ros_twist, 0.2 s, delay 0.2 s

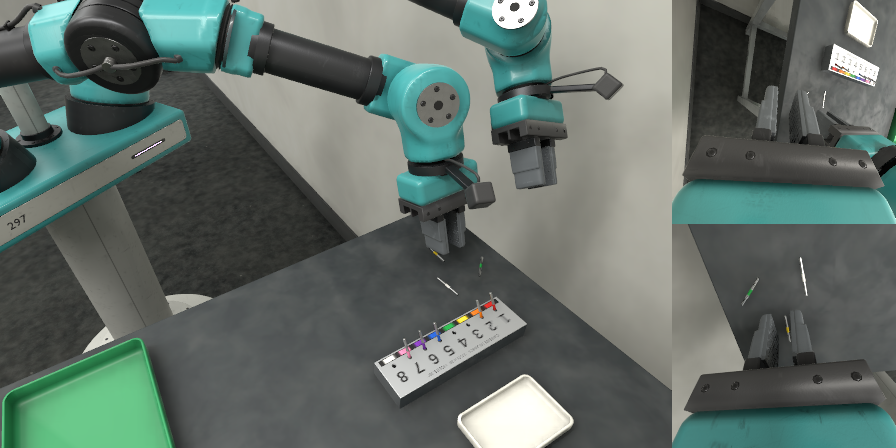R 833 109 40, 27 -14 -95, -45 -89 1, 17. L 911 214 103, 43 -52 -73, -40 -84 37, 17. Camera 995 -351 467, -46 62 -64, 83 56 -6

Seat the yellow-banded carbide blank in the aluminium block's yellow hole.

right_twist: {linear: {x: 0.031, y: -0.016, z: -0.053}, angular: {x: 0.00, y: 0.00, z: 0.00}}
right_gripper: {position: 0.017}
left_twist: {linear: {x: 0.000, y: -0.001, z: 0.000}, angular: {x: 0.00, y: 0.00, z: 0.00}}
left_gripper: {position: 0.017}
